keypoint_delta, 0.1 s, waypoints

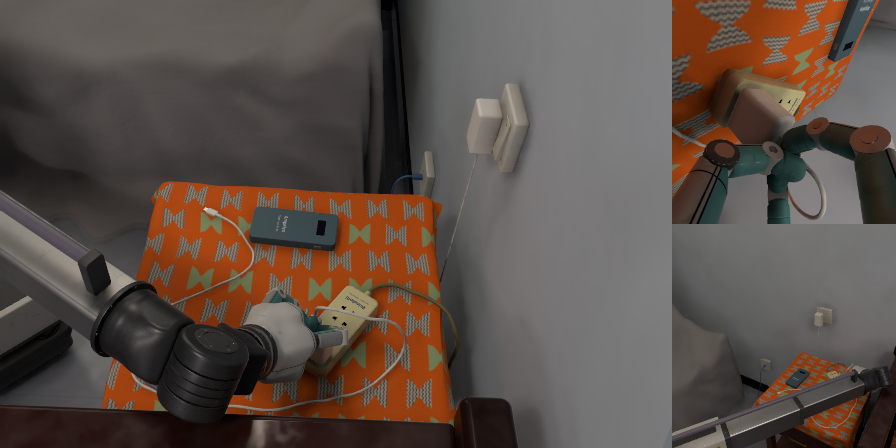R 19 737 495, 44 62 65, 38 -78 50, 9, tips 0 9 121, 14 0 132, -14 2 133. Camera 1382, 5 74 67, 100 -6 0

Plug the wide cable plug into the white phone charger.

R501503501502494503496509494t500499501i477496483m524493481
